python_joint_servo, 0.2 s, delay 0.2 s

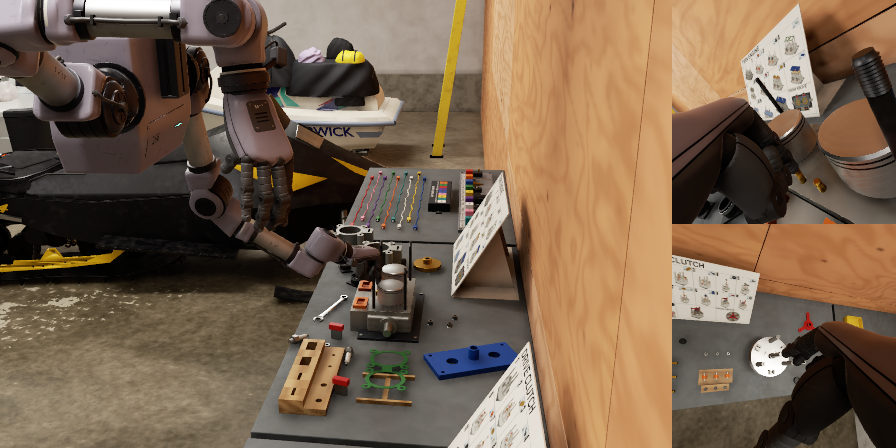R joints 1 118 97 -71 82 -137, 377 -456 1452, -40 23 -89, 71 -54 -46, 96, tips 15 -12 123, 26 105 124, 5 106 125, -16 106 122, -40 102 103. L joints -4 18 58 -61 -30 107, 437 513 900, 27 22 -94, -60 -73 -34, 0, tips 21 -44 81, 20 -47 124, 5 -43 75, -11 -40 66, -27 -37 60. Torso joints 698. Base. Camera 651 -1412 1753, -16 93 -33, 99 16 -2
right.servo_j([0.012, 2.064, 1.696, -1.231, 1.431, -2.397])
right.gripper.move(0.096)
right.move_thumb(0.015, -0.012, 0.123)
right.move_index(0.026, 0.105, 0.124)
right.move_middle(0.005, 0.106, 0.125)
right.move_ring(-0.016, 0.106, 0.122)
right.move_little(-0.040, 0.102, 0.103)
left.servo_j([-0.075, 0.316, 1.015, -1.060, -0.515, 1.869])
left.gripper.move(0.000)
left.move_thumb(0.021, -0.044, 0.081)
left.move_index(0.020, -0.047, 0.124)
left.move_middle(0.005, -0.043, 0.075)
left.move_ring(-0.011, -0.040, 0.066)
left.move_little(-0.027, -0.037, 0.060)
torso.move(0.698)
base.move(0.000, 0.000, 0.000)

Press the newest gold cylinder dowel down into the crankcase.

right.servo_j([0.014, 2.063, 1.696, -1.233, 1.434, -2.398])
left.servo_j([-0.073, 0.313, 0.999, -1.082, -0.509, 1.892])
left.move_index(0.020, -0.047, 0.125)
